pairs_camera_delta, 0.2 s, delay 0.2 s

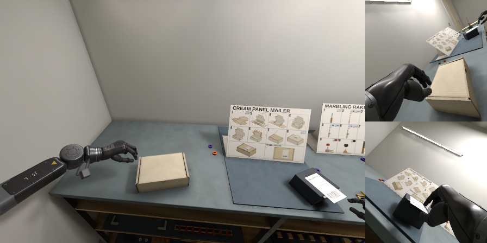R 630 311 514, -26 6 96, -20 -98 1, 8, tips 15 30 124, 15 63 125, 6 44 74, -10 41 66, -22 39 60. L -227 169 638, 46 57 68, -68 72 -14, 5, tips 15 -37 125, 24 -56 126, 6 -57 125, -10 -40 66, -22 -39 59. Base. Head 0 35. Camera 650, 0 -82 -57

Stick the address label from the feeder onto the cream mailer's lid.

R: position x=-13 y=-7 z=+37 rotation rx=+11.2 ry=-2.0 rz=+3.3 grip=+1 thumb thumb_x=+0 thumb_y=+0 thumb_z=+0 index index_x=+0 index_y=+1 index_z=+0 middle middle_x=+0 middle_y=+0 middle_z=+0 little little_x=+0 little_y=+0 little_z=-1 | L: grip=+1 index index_x=+0 index_y=+0 index_z=+0 middle middle_x=+0 middle_y=+0 middle_z=+0 ring ring_x=+0 ring_y=+0 ring_z=+0 little little_x=+0 little_y=+0 little_z=+0 | base forward=+0 left=+0 turn_left=+0.0
